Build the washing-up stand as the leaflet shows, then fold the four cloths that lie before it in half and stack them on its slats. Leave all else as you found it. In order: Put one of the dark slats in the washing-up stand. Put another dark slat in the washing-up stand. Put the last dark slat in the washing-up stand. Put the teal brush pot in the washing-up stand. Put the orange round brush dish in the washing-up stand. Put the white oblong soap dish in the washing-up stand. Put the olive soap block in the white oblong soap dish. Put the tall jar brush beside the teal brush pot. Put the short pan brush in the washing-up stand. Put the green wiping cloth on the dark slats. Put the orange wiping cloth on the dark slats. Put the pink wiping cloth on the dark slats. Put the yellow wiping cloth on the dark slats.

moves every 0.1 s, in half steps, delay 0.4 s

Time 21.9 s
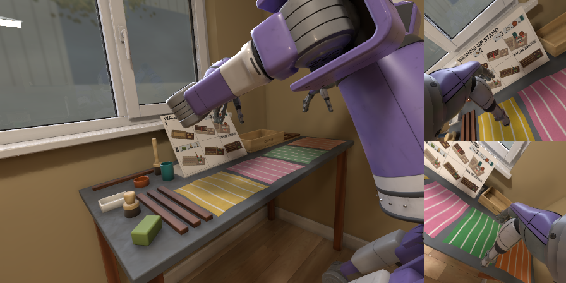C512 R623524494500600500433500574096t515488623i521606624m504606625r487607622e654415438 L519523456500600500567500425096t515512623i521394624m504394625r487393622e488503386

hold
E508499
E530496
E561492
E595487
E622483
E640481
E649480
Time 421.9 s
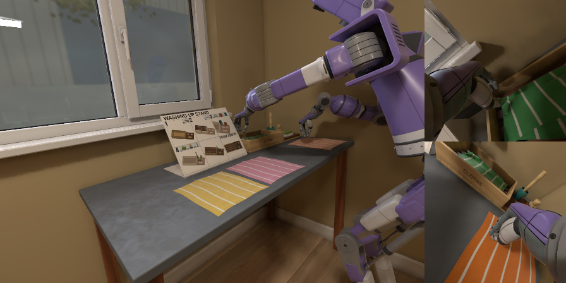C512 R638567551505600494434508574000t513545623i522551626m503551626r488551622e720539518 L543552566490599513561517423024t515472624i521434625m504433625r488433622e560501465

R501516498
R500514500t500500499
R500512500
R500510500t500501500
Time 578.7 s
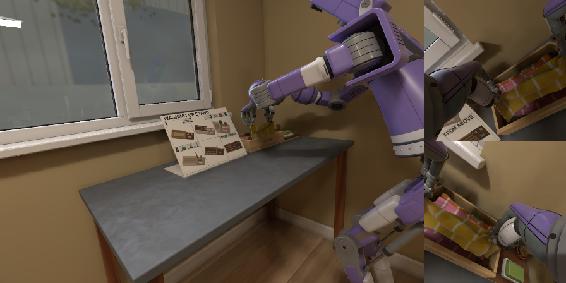C512 R588542581497600505439494579000t516535624i521546624m505546624r487547621e676518544 L554542554496600504561506421000t516465623i522452625m504457623r487453621e554501458

R487512515 L487512515505500504500
R487512515503500503500 L487514515503500503500
R487512515505500504500 L487514515503500503500
R488514514505500504500 L488514514505500504500
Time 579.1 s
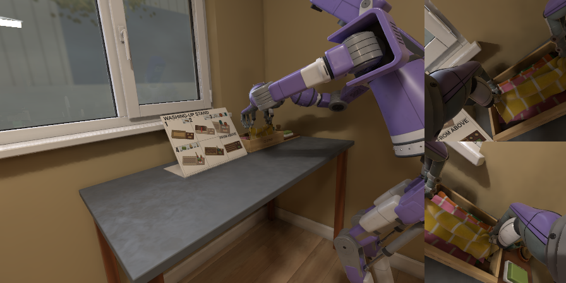C512 R587546583494600507439491579000t516535624i521546624m505546624r487547621e676519543 L553546557495600506561508421000t516465623i522452625m504457623r487453621e556503459

R488516514505500504500 L488516514505500504500
R488518514505500504500 L487516512505500504500
R488518514505500504500 L490516512505500504500
R488518511505500504500 L490518512505500504500
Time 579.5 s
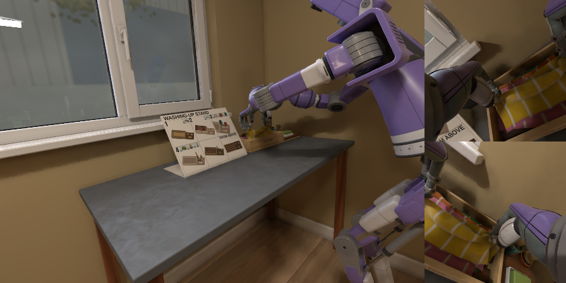C512 R585549587492599509439488579000t516535624i521546624m505547624r487547621e674520543 L550549560493599509561512422000t516465623i522452625m504457623r487453621e558504461

R489518509505500504500 L490518512505500504500
R491518511505500504500 L491518511505500504500
R491520511505500504500 L491520511505500504500
R491520511506500502500 L489522509506500502500
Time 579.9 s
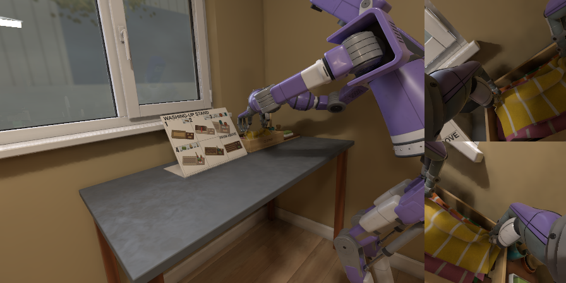C512 R582553590490599513440484578000t516535624i521546624m505547624r487547621e673520542 L547553563490599512561516422000t516465623i522453625m504457623r487453621e559506462

R492522509506500502500 L492520509506500502500e506504505
R492520509505500504500 L494520508505500504500
R494518508505500504500 L494518508505500504500
R495514506505500504500 L495514506503500503500
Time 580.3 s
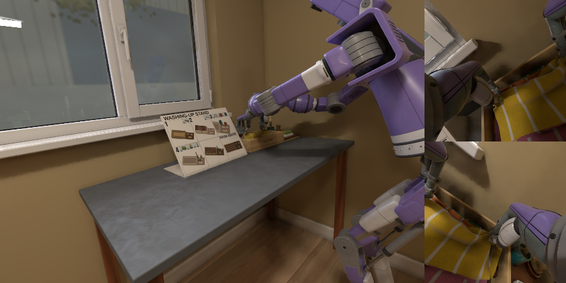C512 R580557593487598516440480577000t516535624i521546624m505547624r487547621e671522540 L545557566488598515560520423000t516465623i522453625m504457623r487453621e561508464

R497510503 L496510505503500503500
R499506502 L499506502
hold
hold
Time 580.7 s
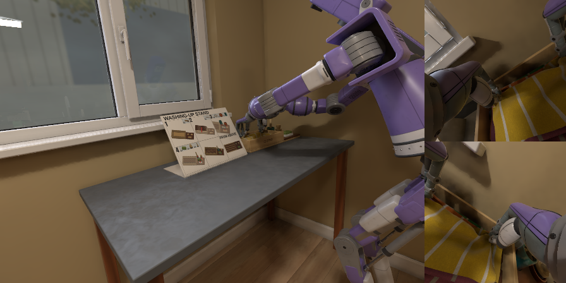C512 R578561594485597519440476577000t516535624i521546624m505547624r487547621e670523539 L543561567486597519560523423000t516465623i522453625m504457623r487453621e563509465

hold
hold
hold
hold
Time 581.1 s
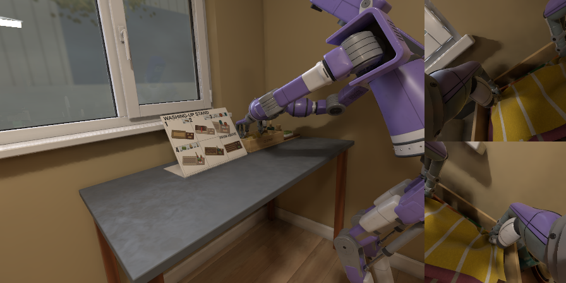C512 R577562595484597520441474576000t516535624i521546624m505547624r487547621e670523538 L543562568484597520560526424000t516465623i522452625m504457623r487453621e564510465

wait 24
R500498500t503527489i498486493m500494497r500501501 Lt502477491i497515493m501503499r500499500
Rt501516494i499499499m499502499r499508501 L501498498t500486495i499502498m500495500r499492501
Rt500500499i500512501m499514501r499516501 Lt499501500i500489501m499483502r499484501
R501500498t500491500i500517501m499513500r500517500 L500500500t498509501i499487499m500483501r499482500
Rt500487502i500518501m500516501r501512500 Lt499513502i499484500m501482502r501488500
R500500500t500491501i500511500m500509500r501506499 Lt499509501i499489500
Ri500503499 Lt500503501r501498500
Rm500501500 Li500499500m500499500
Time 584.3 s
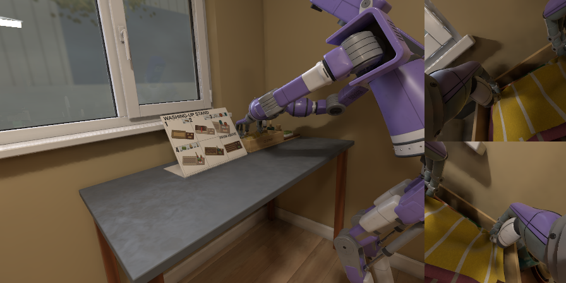C512 R577562595484597520441474576001t515538623i521554625m504555625r486558622e670523538 L543562568484597520560526424001t516462622i522446625m503447624r487442622e564510465

Ri500499500
hold
hold
R500498500 L500496500
R500492500498500499500 L500492500498500499500
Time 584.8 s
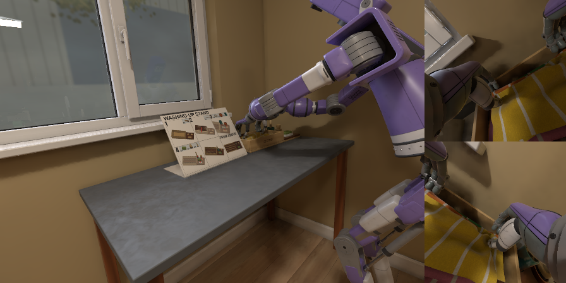C512 R578562595484597520441474576024t515527624i521566625m504566625r488567621e670523538 L543562568484597520560526424025t515473625i521433625m504433625r488433622e564510465

R501484498497500497500 L501486498497500497500
R503480497495500496500 L503480497495500496500
R505474494492500494500 L505474494491500495500
R508470491491500492500e501478517 L506470490490500494500
R512470486488500493500e501478517 L510468485489500491500
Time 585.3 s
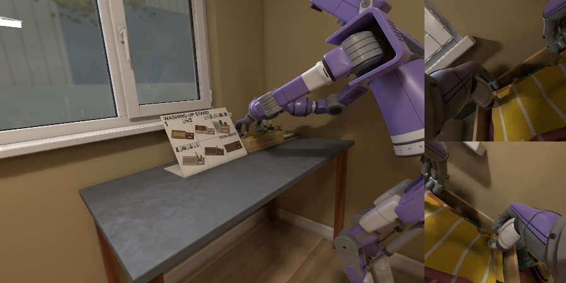C512 R578561595485597520440475576024t515527624i521566625m504566625r488567621e670523538 L543561568485597520560525424025t515473625i521433625m504433625r488433622e564509465

R514470486485500490500e500482513 L514470483488500490500
R514472480486500488500e497484510 L515472482486500488500
R514474480486500488500 L514476480485500490500
R515474479486500488500 L515474482485500490500
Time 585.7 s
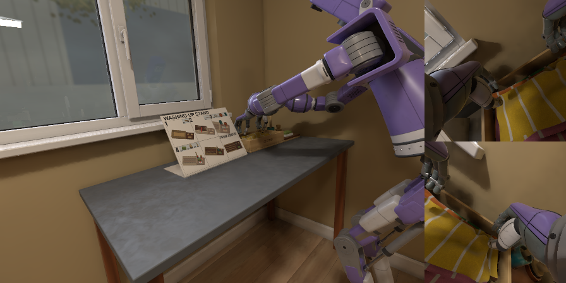C512 R579555593489598514440482578024t515527624i521566625m504566625r488567621e670520541 L544555566489598514561518422025t515473625i521433625m504433625r488433622e562506465

R517474480486500488500 L517474480486500488500
R514478483488500490500 L514478483488500490500
R510484488491500492500 L509482486491500492500
R506488492494500495500 L506490492494500495500
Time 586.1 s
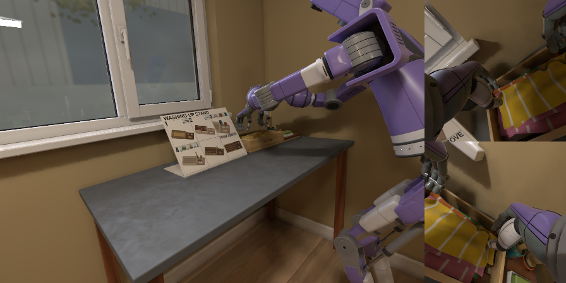C512 R582550588497600504439495579024t515527624i521566625m504566625r488567621e669516543 L548550562496600504561505421025t515473625i521433625m504433625r488433622e560502465

R504494495 L504496495
R501498498497500500500 L501498498498500499500
hold
L500500500
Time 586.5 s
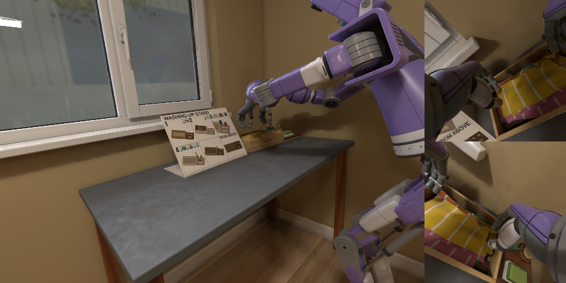C512 R586545585503600496439505579024t515527624i521566625m504566625r488567621e669514545 L551545558503600496562495421025t515473625i521433625m504433625r488433622e559499465

hold
hold
hold
hold
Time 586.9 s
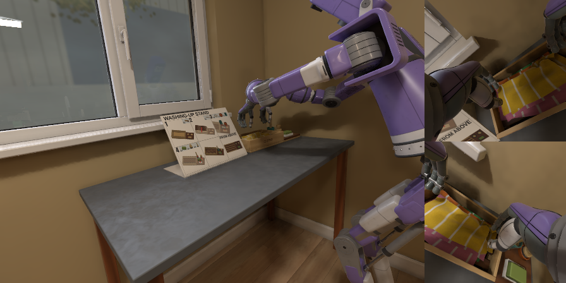C512 R586545584504600494439507579024t515527624i521566625m504566625r488567621e669513545 L551545557504600495561493421025t515473625i521433625m504433625r488433622e558499465

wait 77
R503498497t500497500i500504500m500503500r500504500 L503498497t500502500i500498501m500498500r500498500
R505496494t500491500i500509500m500509500r500509500 L504496493t500508500i500492501m500492500r500492500
R510492488501500498500t500486500i500514500m500514500r500512500 L507492485t500513500i500487500m500487500r500489500
R515488482503500500500t500483500i500516500m500517500r500514501 L511488478502500501500t500516500i500484500m500484500r500487500e483494480
R521484476t500482500i500517500m500517500r500516501 L513484469t500517500i500483500m500483500r500485500
R524482471502500501500t500482500i500517500m500517500r500519500 L515482463502500501500t500518500i500483500m500483500r500483500
R527484468502500501500t500485500i500516500m500517500r500518499 L518482460t500517499i500483499m500483499r500484499
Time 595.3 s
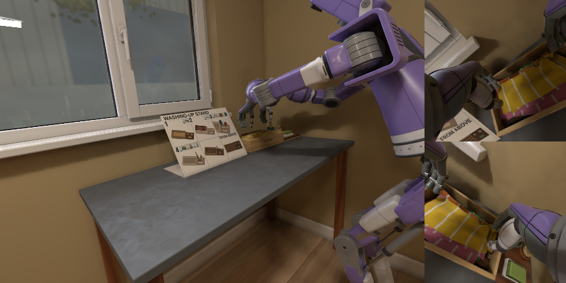C512 R587544583504600494439507579036t515521624i521572625m504572625r488573621e669513545 L552544556504600495562493421035t515478625i521428626m504428625r488428622e558499464

R527484468t500486499i500511500m500515500r500515499 L518484460502500501500t500516498m500484500r500482499
R527484468502500501500i500508499m500509500 L516486459i500492499m500490500
R525486467r500504500 L516486459i500496499r500493500
R527488465 L516486459500502500500
